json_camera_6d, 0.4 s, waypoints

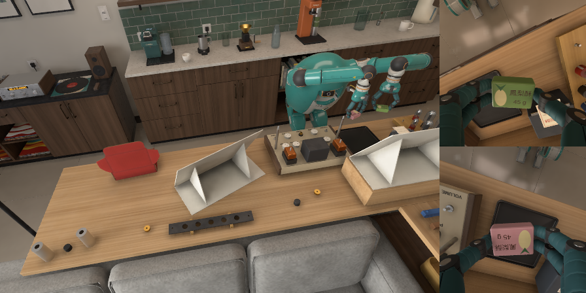R 717 -177 1342, 8 73 68, 87 -39 31, 54, tips 0 -36 145, 12 35 147, -12 35 147. L 895 -218 1379, 3 81 58, 94 18 -29, 54, tips 0 35 145, 12 -35 147, -12 -35 146. Base. Camera 1854, -7 -73 -68
{"right": {"position": [0.717, -0.177, 1.342], "rotation": [-0.490, -0.562, 0.666, 0.868, -0.389, 0.310], "gripper": 0.054, "thumb": [0.000, -0.036, 0.145], "index": [0.012, 0.035, 0.147], "middle": [-0.012, 0.035, 0.147]}, "left": {"position": [0.895, -0.218, 1.379], "rotation": [0.341, -0.558, 0.756, 0.940, 0.177, -0.293], "gripper": 0.054, "thumb": [0.000, 0.035, 0.145], "index": [0.012, -0.035, 0.147], "middle": [-0.012, -0.035, 0.146]}, "base": [0.000, 0.000, 0.000]}

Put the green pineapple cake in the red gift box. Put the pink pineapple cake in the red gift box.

{"right": {"position": [0.704, -0.208, 1.362], "rotation": [-0.097, -0.676, 0.731, 0.992, -0.126, 0.016], "gripper": 0.039, "thumb": [0.000, -0.027, 0.144], "index": [0.012, 0.027, 0.146], "middle": [-0.012, 0.027, 0.146]}, "left": {"position": [0.921, -0.244, 1.387], "rotation": [-0.021, -0.576, 0.817, 0.996, -0.085, -0.035], "gripper": 0.039, "thumb": [0.000, 0.027, 0.144], "index": [0.012, -0.027, 0.146], "middle": [-0.012, -0.028, 0.145]}, "base": [0.000, 0.000, 0.000]}
